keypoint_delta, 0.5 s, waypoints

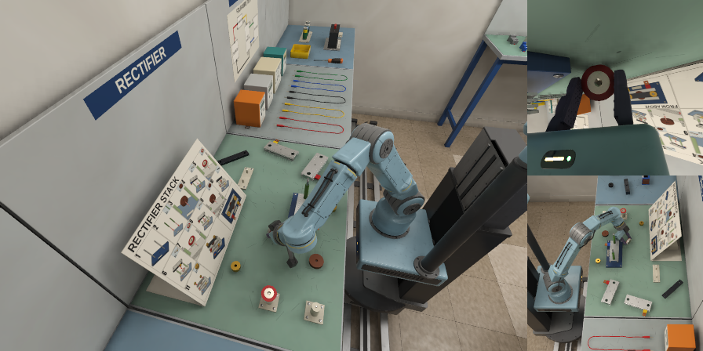R 3 779 463, -40 79 47, -76 0 -65, 41. Base. Camera 1684, -2 73 69, 100 3 0

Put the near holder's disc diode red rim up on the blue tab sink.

R500477500492500494507500506
